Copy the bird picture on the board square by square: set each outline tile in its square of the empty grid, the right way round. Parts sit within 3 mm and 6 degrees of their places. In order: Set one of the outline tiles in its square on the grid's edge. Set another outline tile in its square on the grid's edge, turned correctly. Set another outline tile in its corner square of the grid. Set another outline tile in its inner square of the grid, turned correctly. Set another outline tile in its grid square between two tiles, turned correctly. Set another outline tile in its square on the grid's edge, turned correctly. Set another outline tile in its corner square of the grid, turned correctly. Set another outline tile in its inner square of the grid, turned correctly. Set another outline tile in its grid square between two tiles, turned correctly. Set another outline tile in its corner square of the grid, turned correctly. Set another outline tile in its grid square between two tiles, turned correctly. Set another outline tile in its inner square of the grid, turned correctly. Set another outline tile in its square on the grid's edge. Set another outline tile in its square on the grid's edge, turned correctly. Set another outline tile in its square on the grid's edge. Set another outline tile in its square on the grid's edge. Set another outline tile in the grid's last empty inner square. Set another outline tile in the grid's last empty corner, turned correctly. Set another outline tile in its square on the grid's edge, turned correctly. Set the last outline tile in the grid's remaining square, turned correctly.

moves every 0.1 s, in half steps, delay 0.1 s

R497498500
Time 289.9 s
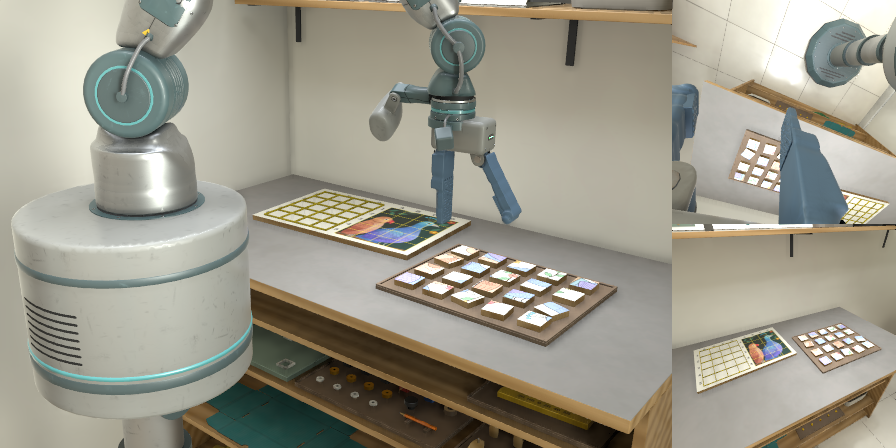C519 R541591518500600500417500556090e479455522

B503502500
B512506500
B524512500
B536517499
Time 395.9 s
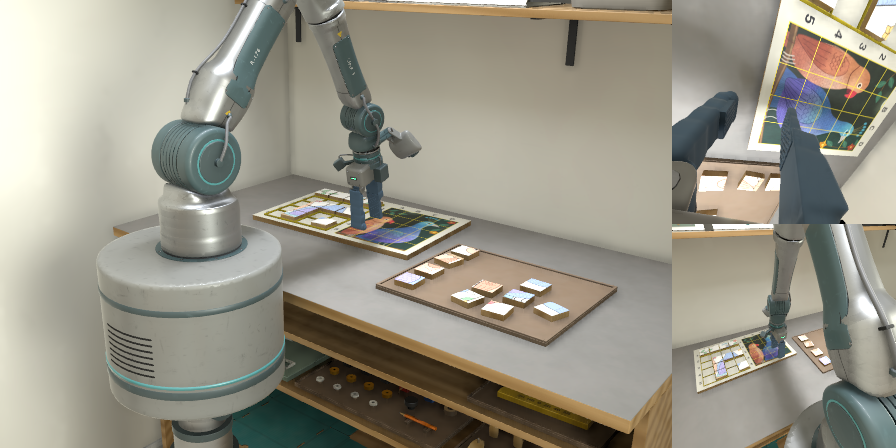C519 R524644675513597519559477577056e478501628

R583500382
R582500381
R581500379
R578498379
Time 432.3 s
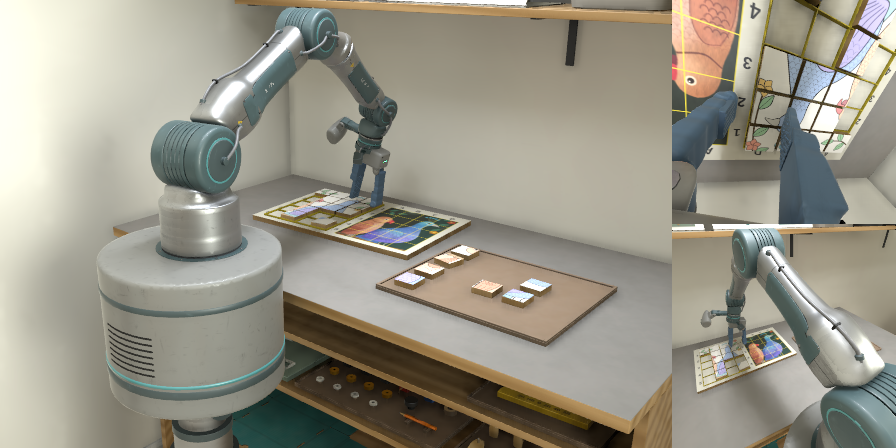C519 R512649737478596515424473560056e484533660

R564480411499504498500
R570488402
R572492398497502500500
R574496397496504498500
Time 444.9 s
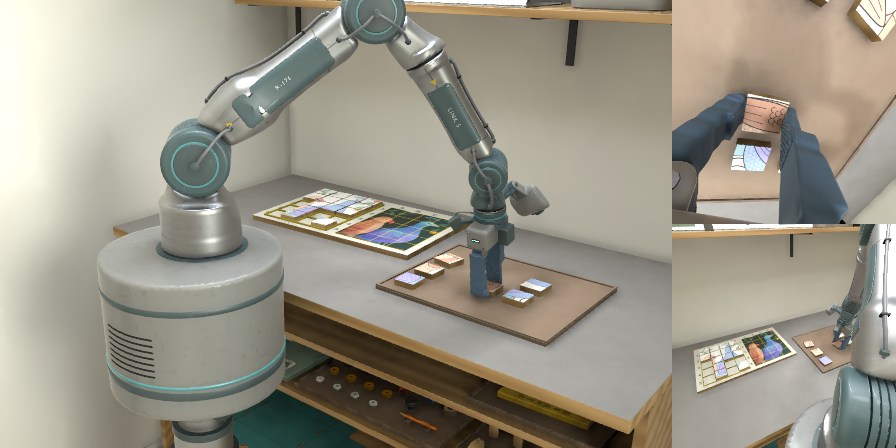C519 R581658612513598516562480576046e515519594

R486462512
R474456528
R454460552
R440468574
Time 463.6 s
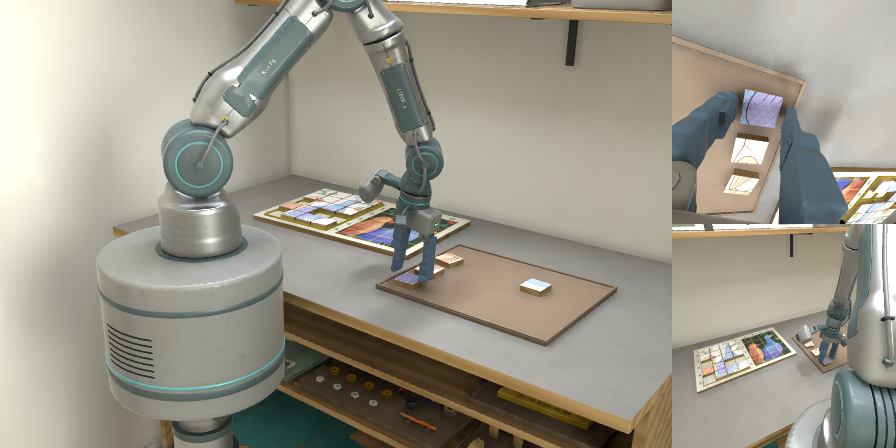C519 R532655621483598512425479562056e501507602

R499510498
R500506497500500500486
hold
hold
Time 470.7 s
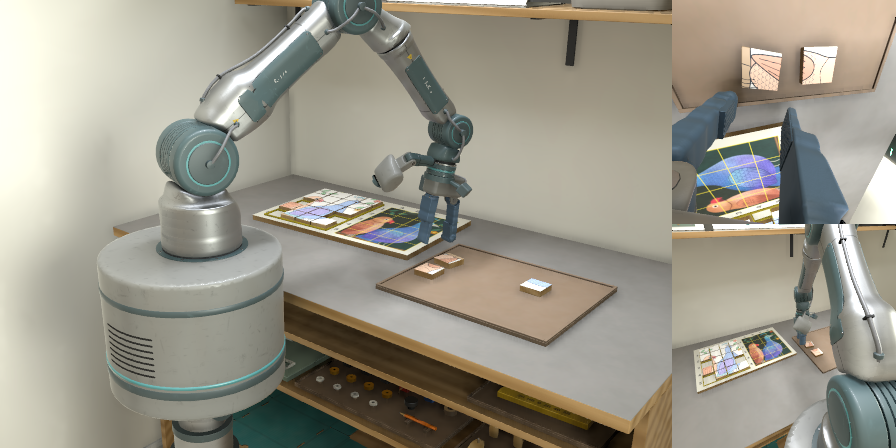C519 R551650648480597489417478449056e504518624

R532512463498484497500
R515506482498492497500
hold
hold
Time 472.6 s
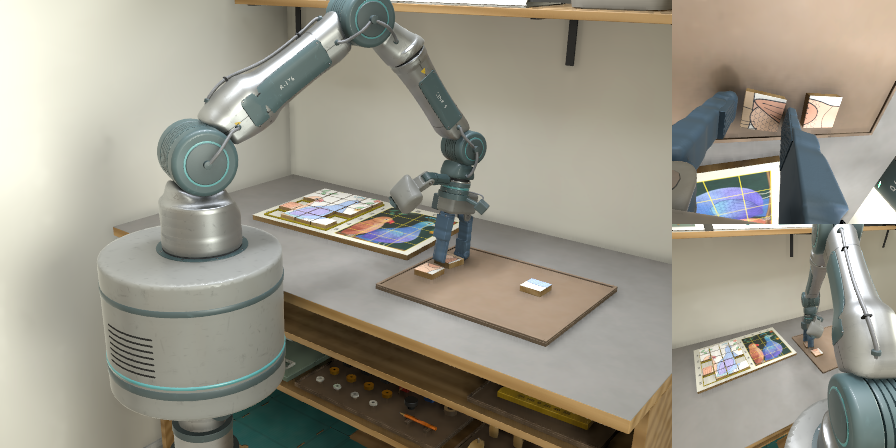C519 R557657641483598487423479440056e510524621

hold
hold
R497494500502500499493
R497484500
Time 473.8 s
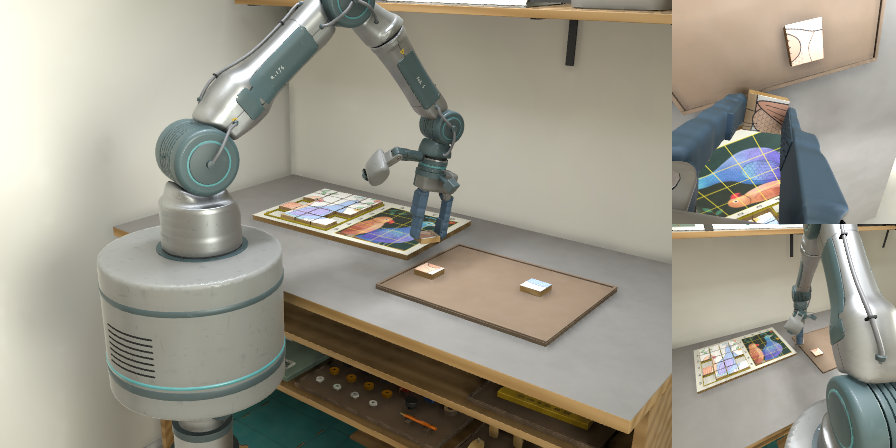C519 R542647656480598494405480475046e499514625

R406496593503576500500
R406498593503576500500
R409498593503576500500
R412496591503576500500
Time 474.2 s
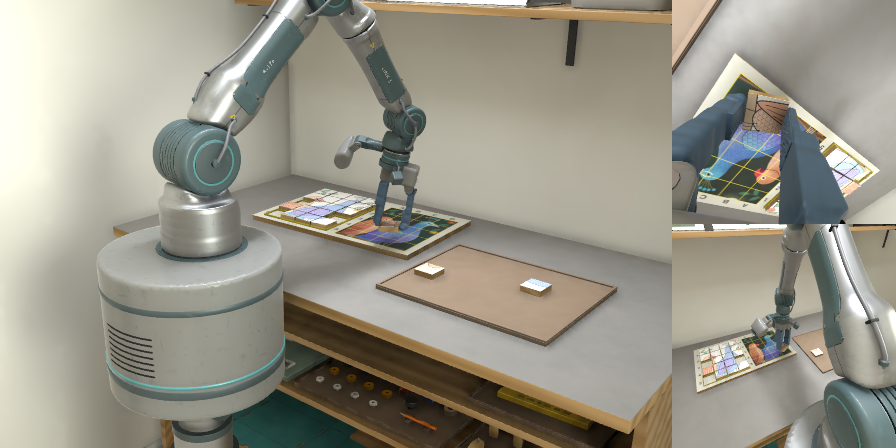C519 R522646675481598505407480530046e489510631

R414496590503576500500
R416498589503576500500
R417498588502576499500
R418498585502574499500
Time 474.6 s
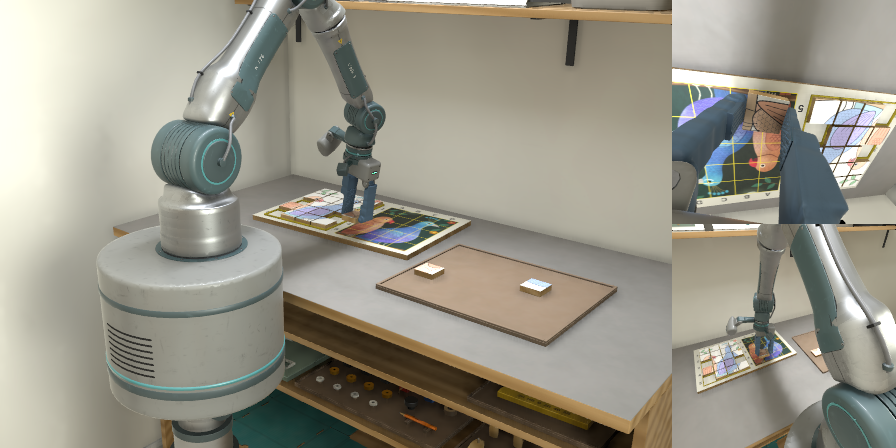C519 R504646694487598515437480575046e477507639

R421498583502574499500
R425500577503572500500
R430502571503568500500
R431504566502566499500
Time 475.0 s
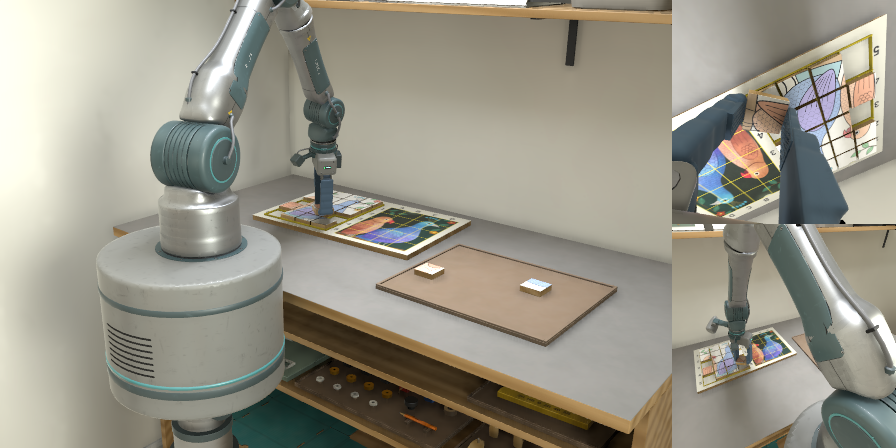C519 R487646712497598519486481597046e465507647

R432508563502566499500
R432510560503566500500
R435512558501564502500
R444508549500554500500
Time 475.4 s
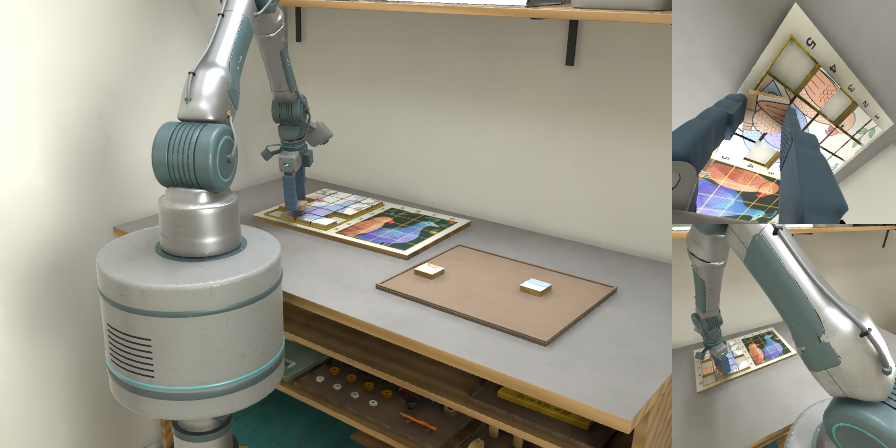C519 R473649725507598518533480592046e453511655

R460506533500540500500
R477504516503524500500
R491500504503510500500
hold
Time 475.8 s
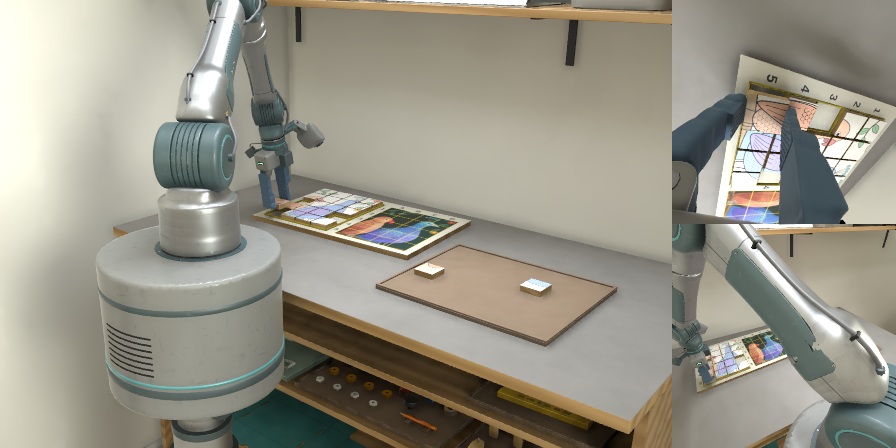C519 R463651734512598515559480578046e447516661

R500496497
hold
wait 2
R502498496
R504498495
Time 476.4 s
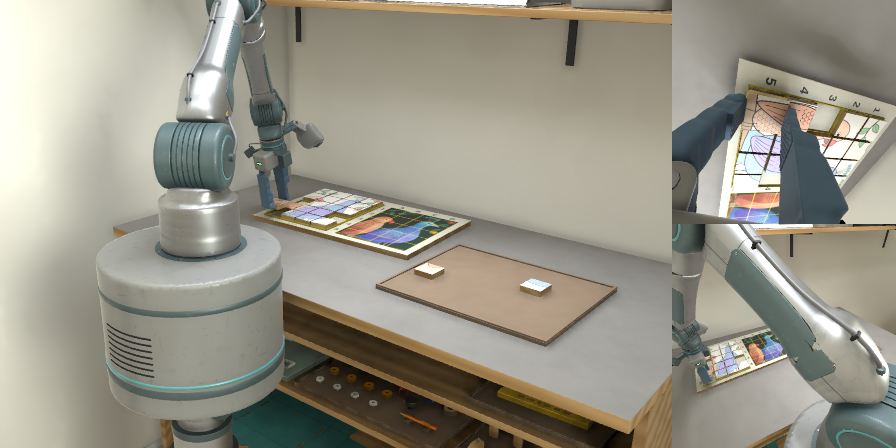C519 R463651734513598516560480578046e446516661

hold
hold
hold
R503504498503502500500
R503512498504502499500
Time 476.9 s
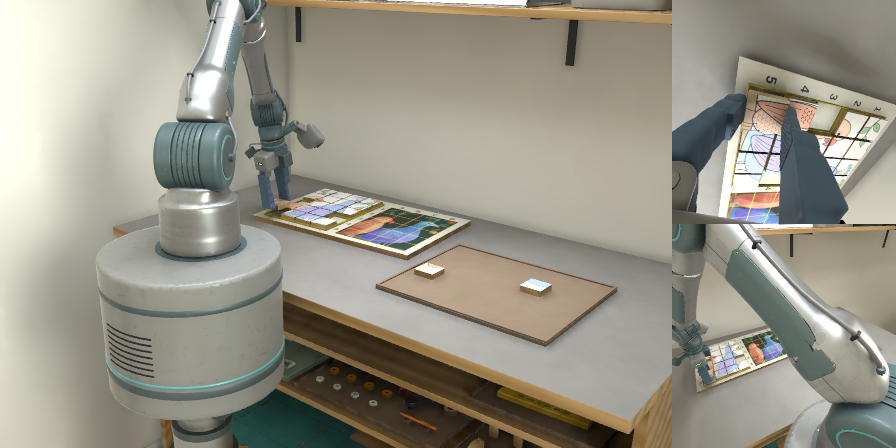C519 R464651734513598516560480578046e447516661

R502514496506500498500
R500512497507500495500
R500508497
R500506497502500499510
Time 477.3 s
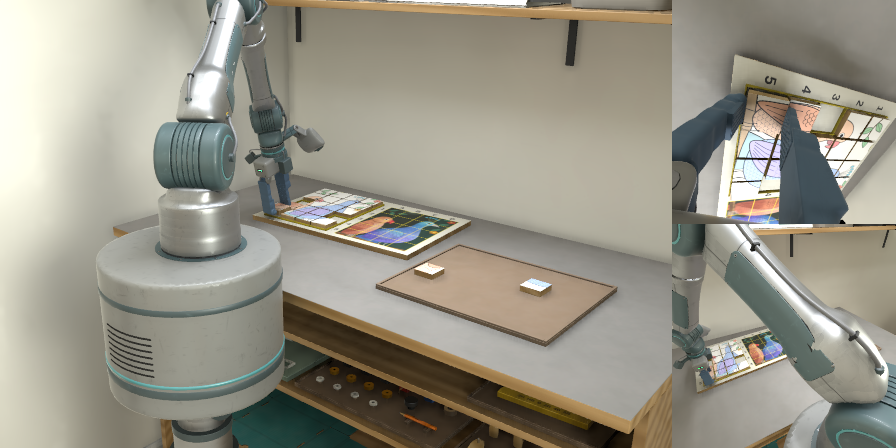C519 R464654733515597520560476576046e447517662

R500502497
hold
hold
R500494497
R500484497
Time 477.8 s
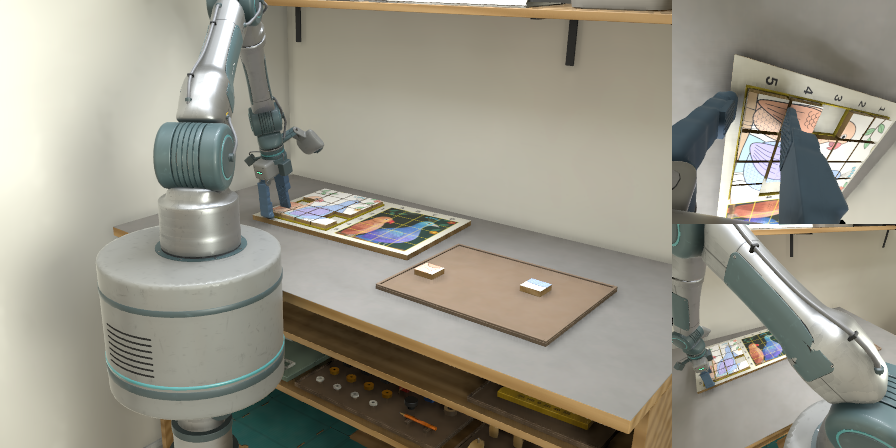C519 R464655733515597520560475576056e446517662

R502472496
R512462486
R529458475
R553462453
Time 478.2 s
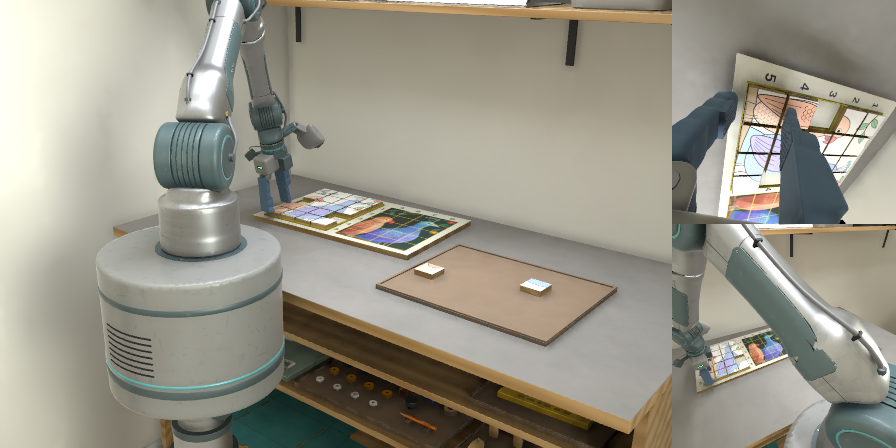C519 R465651732515597520560475576056e447514660

R573470437498502501500
R590478422
R597486415498502501500
R600492412
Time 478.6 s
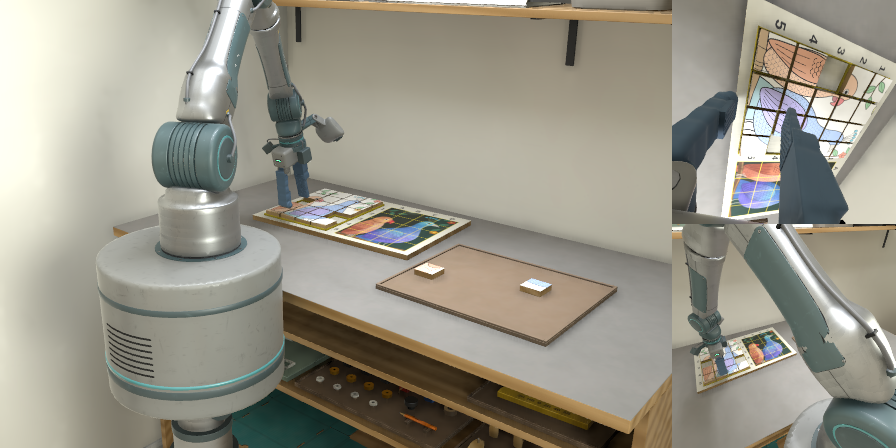C519 R480644721514597520560476576056e454507651

R600496412499502498500
R600498412499504498500
R600498412
R600498412497502500500
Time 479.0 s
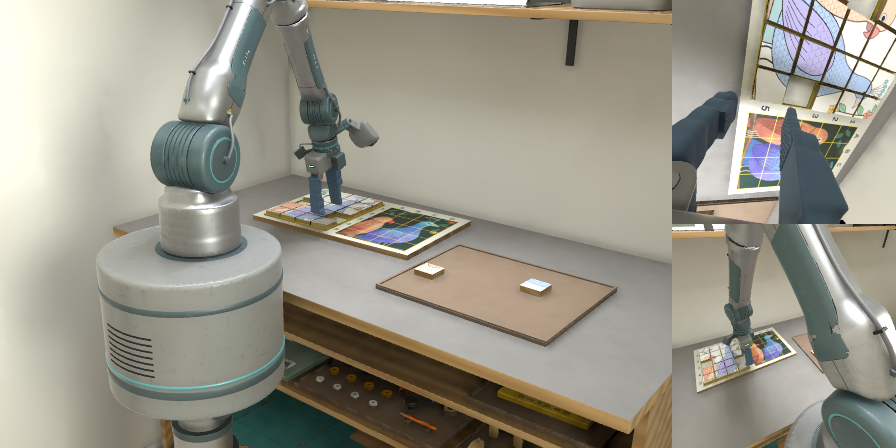C519 R501644702514597519562476575056e466503641

R600498412497502500500
R600498412
R600498412499502498500
R600498412497502500500
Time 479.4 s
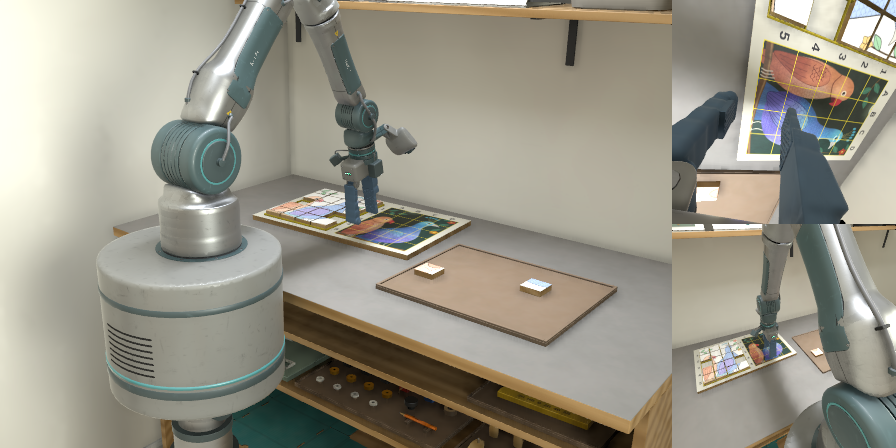C519 R523644684514597518563477574056e478503632

R600498412497502500500
R598498414
R598498414499504498500
R598498414
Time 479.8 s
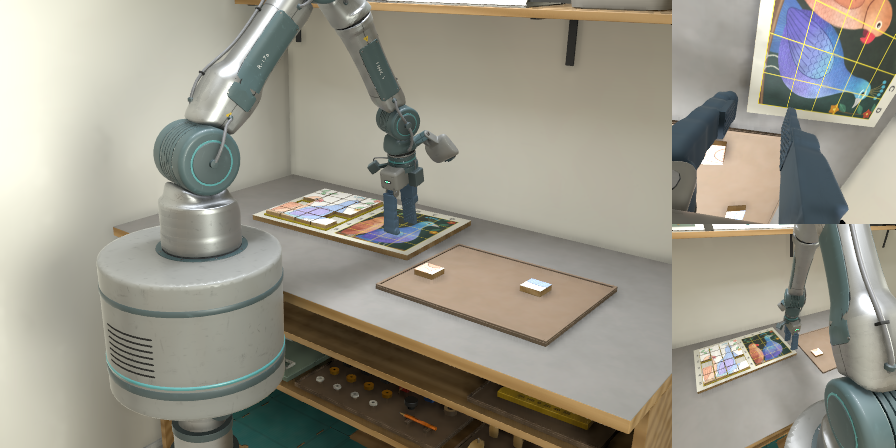C519 R544644666513598518564478574056e489504622

R598498414497502500500
R598498414497502500500
R597500415
R597502415499502498500
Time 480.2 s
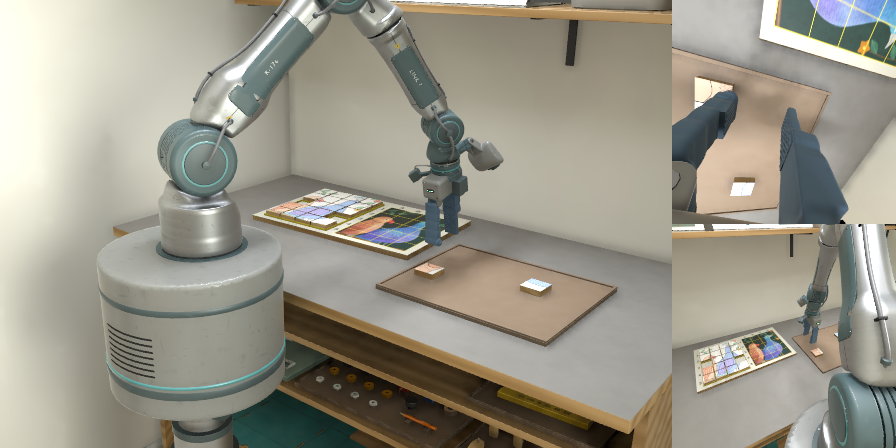C519 R566644648513598517565479573056e500509612

R597508415499504498500
R598516414
R597522415499502498500
R590522422499502498500
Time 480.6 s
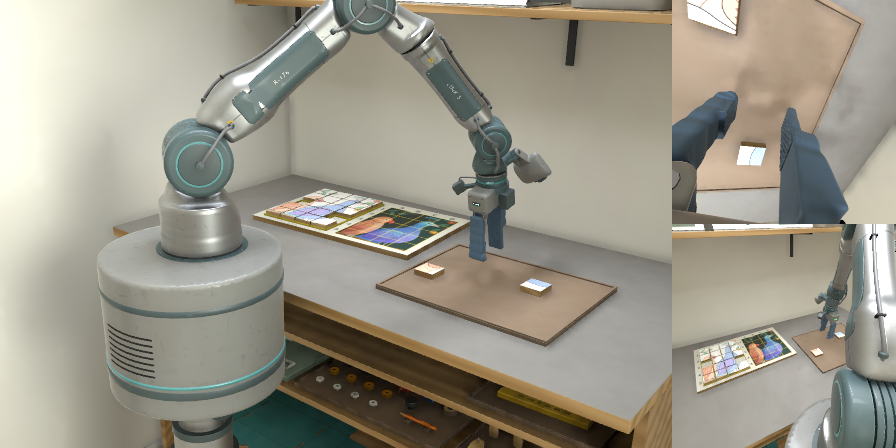C519 R587646630513598516566479572056e512517603

R576522431
R556518448498502497500
R536510467
R515502487
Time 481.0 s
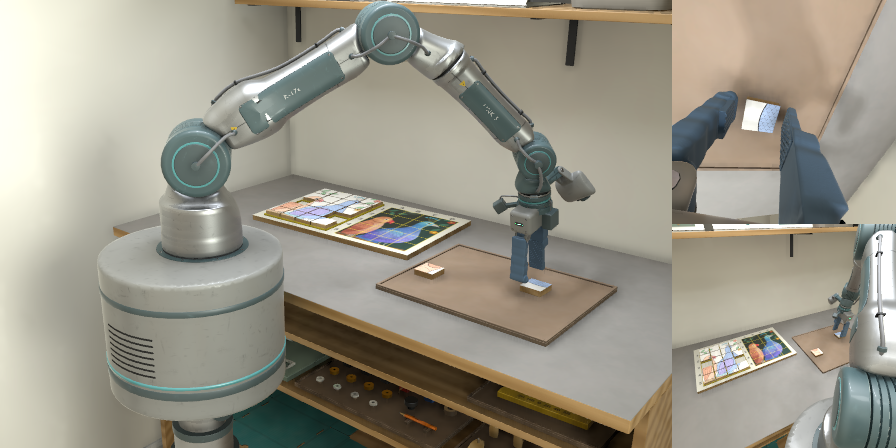C519 R605652615513598516567480571056e522529595

hold
hold
hold
hold
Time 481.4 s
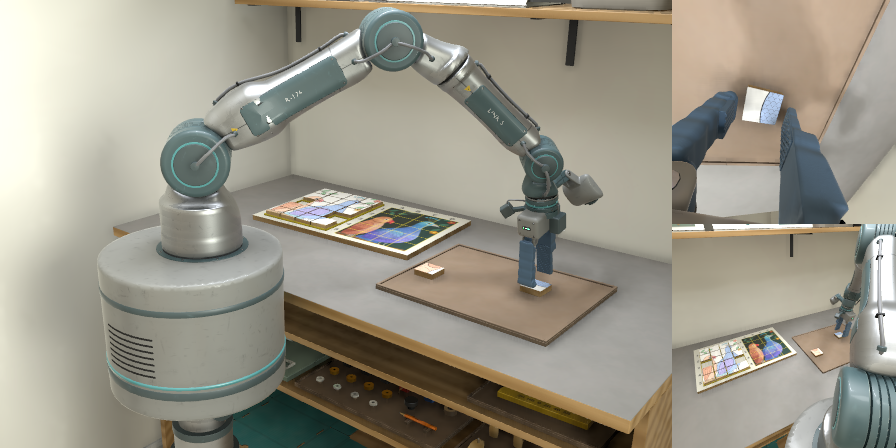C519 R607652613514598515567479571056e523531595

hold
R496496501
R494496502
hold
hold
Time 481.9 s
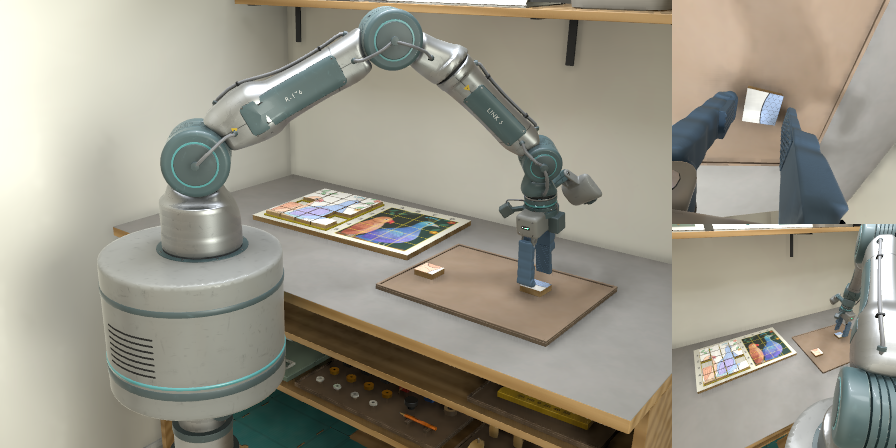C519 R607652613514598515567479571056e522531595

hold
R499508498
R500520497
R499522498
R497516500500500500500
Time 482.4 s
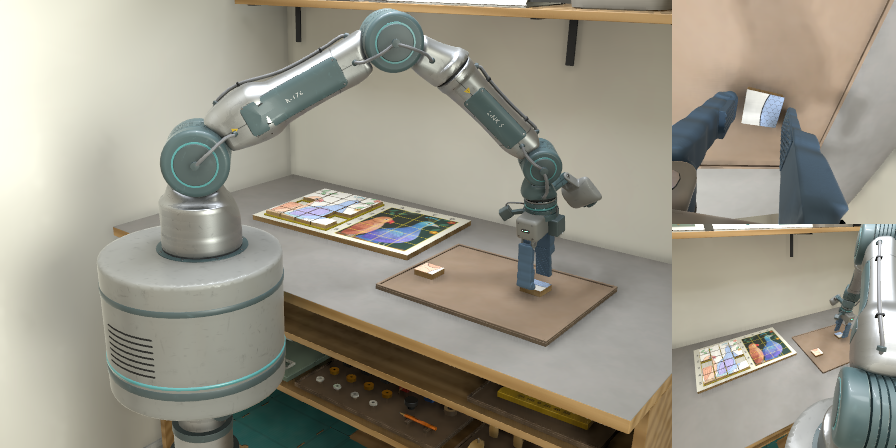C519 R607655613514598515567479571056e523532595

R496510498
R495504496500500500486
R496500498
hold
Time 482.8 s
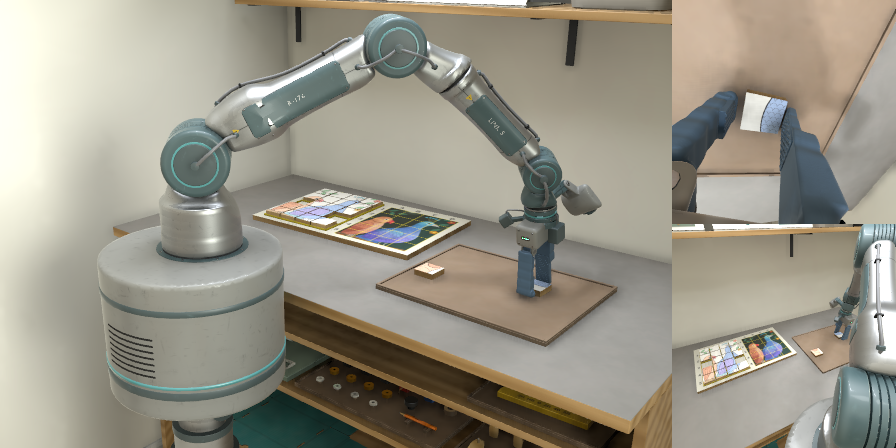C519 R607658613514598515567480571056e524534595

hold
R497494500
R497484500500500500493
R496472501500500500504
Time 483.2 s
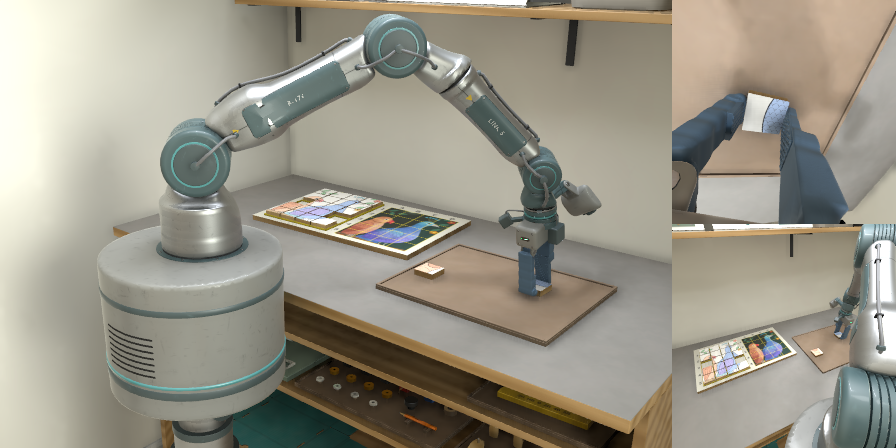C519 R607658613514598515567480571046e524534595

R484462512500494500500
R469458529500488500500
R448460554500478500500
R425468575500468500500
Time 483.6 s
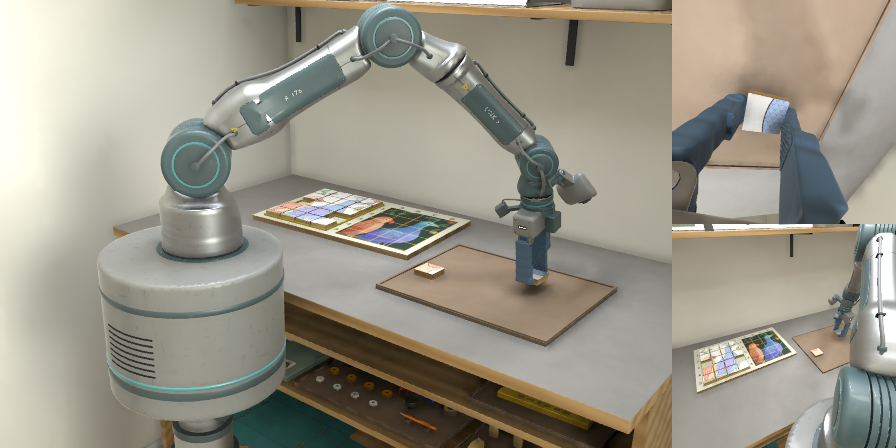C519 R604651616513598516564479574046e521528596

R408478592500462500500
R399486600501458502500
R398492601501456502500
R397496600501456502500
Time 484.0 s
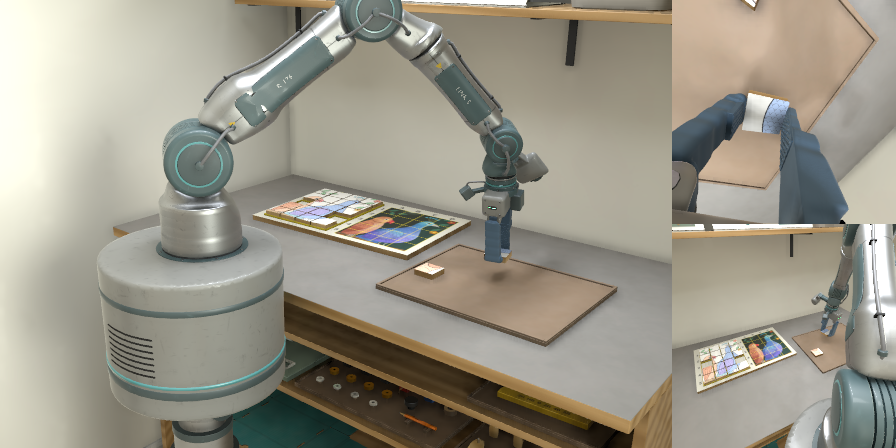C519 R586646634509598518542479588046e512518605

R397496600501456502500
R395496601502456503500
R394498599502458503500
R395498598501458502500
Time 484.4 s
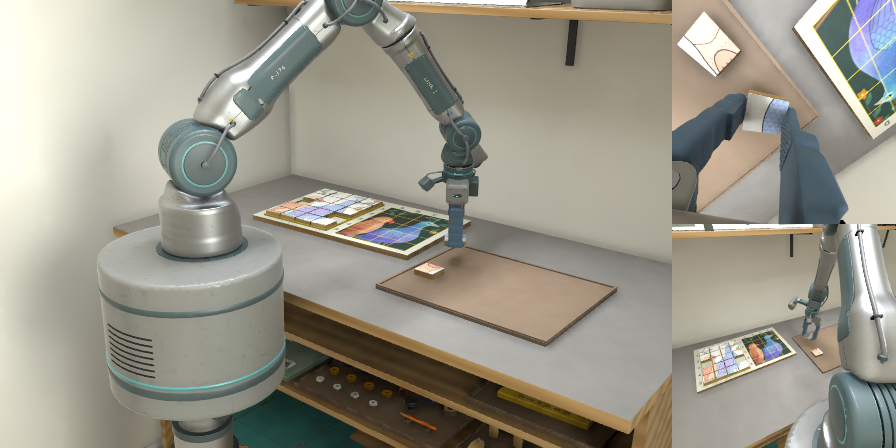C519 R564646656503598520511479597046e503513615

R395498598501456502500
R395498598501456502500
R397498597501456502500
R397496597501456502500
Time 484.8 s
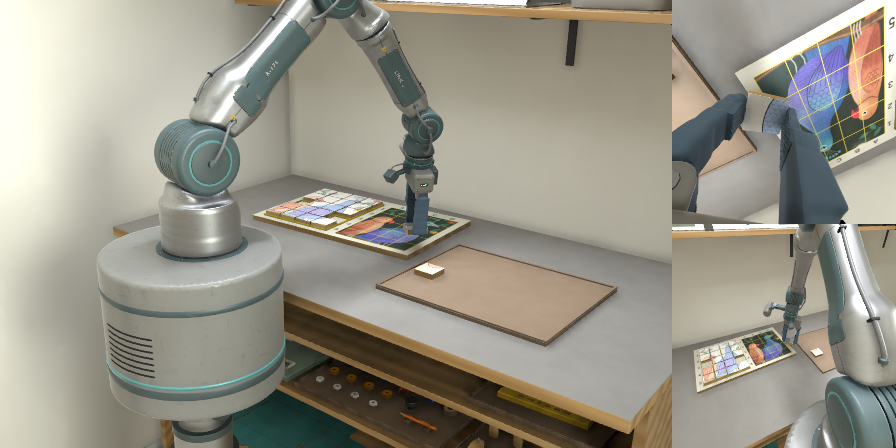C519 R541646676496598520480480596046e494511627

R396498595501456502500
R396502595501456502500
R398506594501456502500
R399510593502458503500
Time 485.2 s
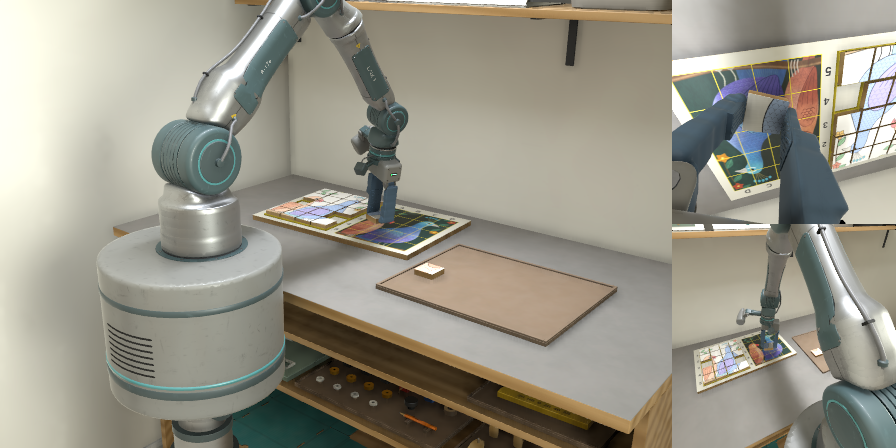C519 R519647696489598517450480584046e485512639

R406512586502460503500
R418512575501464502500
R439510555501474502500
R460504538501484502500
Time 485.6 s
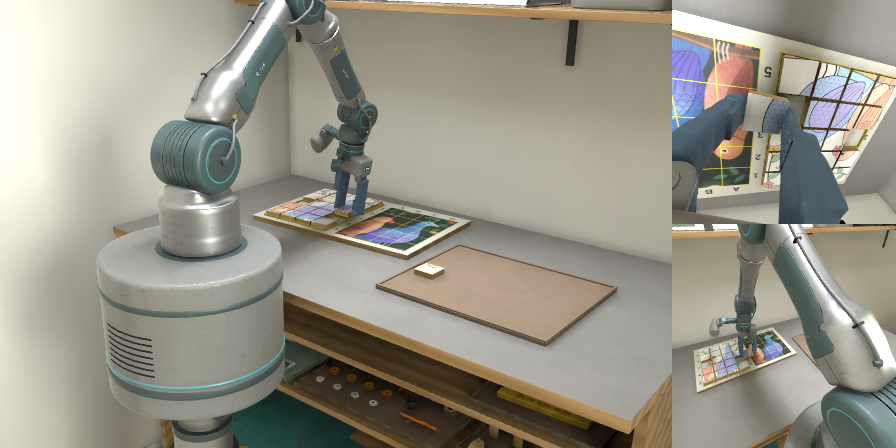C519 R500649714484598513428479566046e476516651

R482500515
R495498503
hold
hold
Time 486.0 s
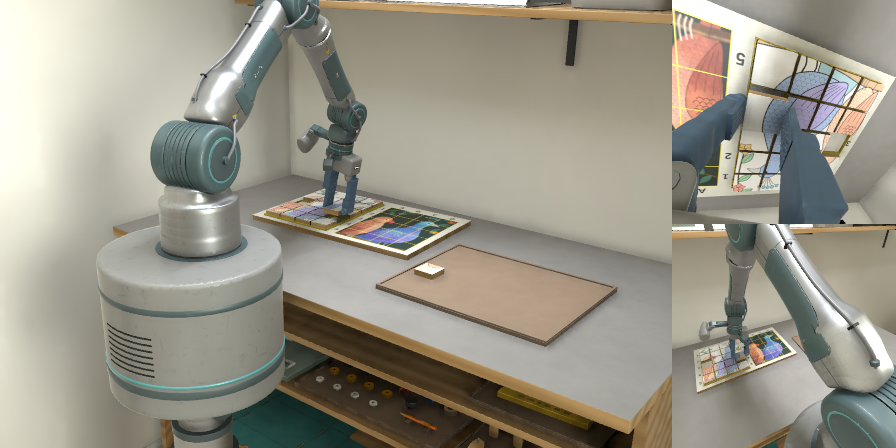C519 R494650719482598512423479561046e474518654

hold
hold
R502498496
hold
hold
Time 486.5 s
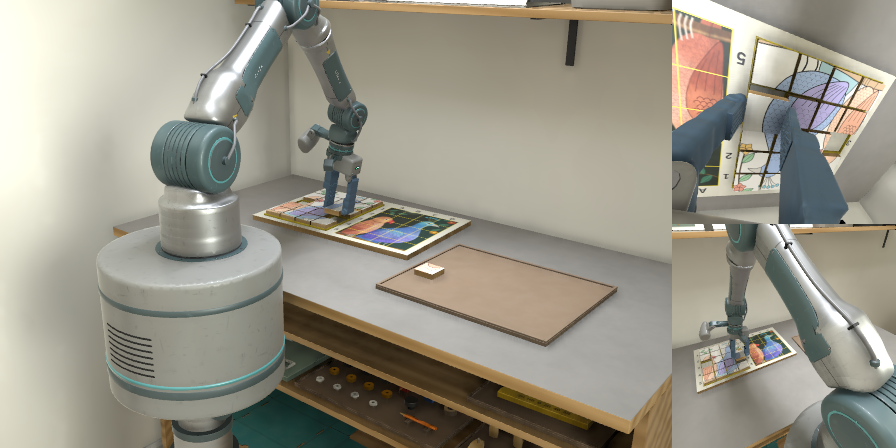C519 R495650719482598512423479561046e474518654

hold
R499508498501498502500
R498518497502498503500
R499520496503500505500
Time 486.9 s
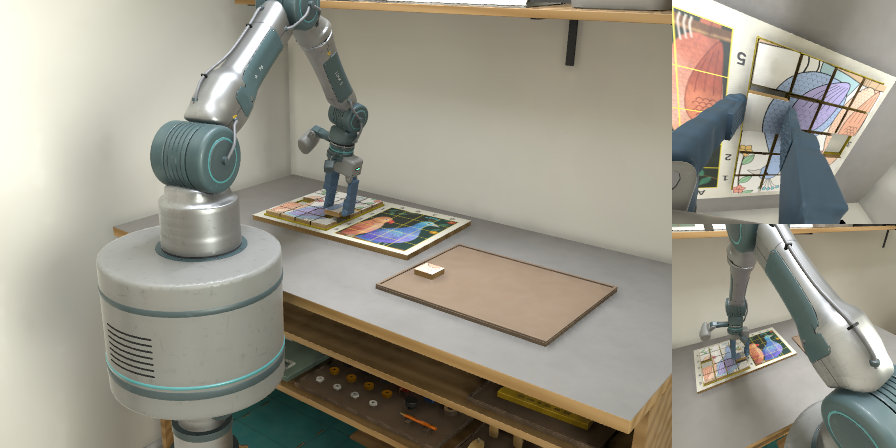C519 R494652719481597512423478560046e475519654

R500512497505502504500
R500506497
R499506498501500502510
hold
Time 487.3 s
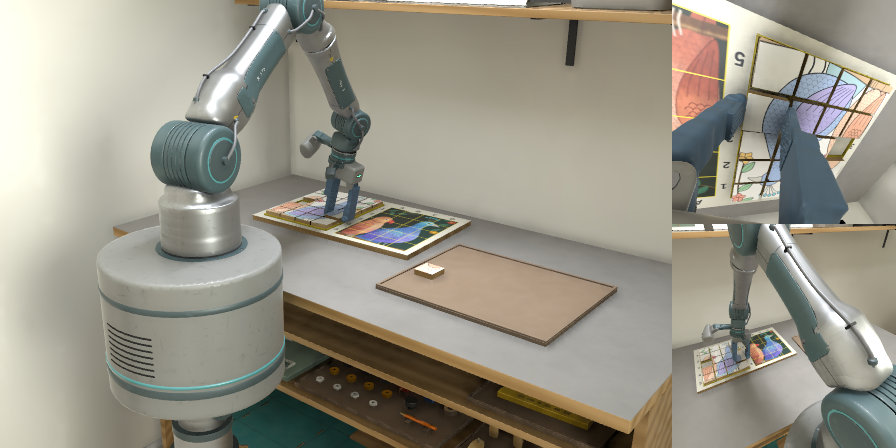C519 R495655719479597515424475560046e476521655

hold
hold
R502496496
R502486496
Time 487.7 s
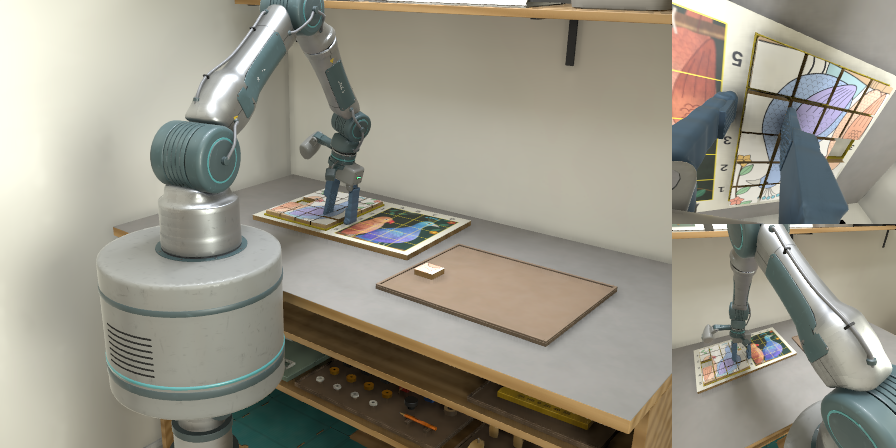C519 R494655719478597515424474560056e477522655

R503472493
R507462483
R516458467499500498500
R533462443499502498500
